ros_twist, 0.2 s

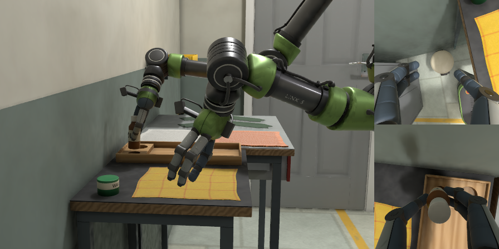R 688 -137 882, 33 9 -94, 27 -96 0, 26, tips 0 -21 144, 12 22 146, -12 23 146. L 454 299 899, 42 16 -89, -20 -94 -27, 68, tips 0 43 145, 12 -42 146, -12 -42 146. Base. Camera 316 1102 1154, 16 -97 -19, -99 -17 -1

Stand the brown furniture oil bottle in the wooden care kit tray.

right_twist: {linear: {x: 0.004, y: -0.011, z: -0.032}, angular: {x: 0.00, y: 0.00, z: 0.00}}
right_gripper: {position: 0.012}
right_thumb: {thumb_x: 0.000, thumb_y: 0.000, thumb_z: 0.000}
right_index: {index_x: 0.000, index_y: 0.000, index_z: 0.000}
right_middle: {middle_x: 0.000, middle_y: 0.000, middle_z: 0.000}
left_twist: {linear: {x: 0.000, y: 0.000, z: 0.000}, angular: {x: 0.00, y: 0.00, z: 0.00}}
left_gripper: {position: 0.068}
left_thumb: {thumb_x: 0.000, thumb_y: 0.000, thumb_z: 0.000}
left_index: {index_x: 0.000, index_y: 0.000, index_z: 0.000}
left_middle: {middle_x: 0.000, middle_y: 0.000, middle_z: 0.000}
cmd_vel: {linear: {x: 0.000, y: 0.000}, angular: {z: 0.00}}
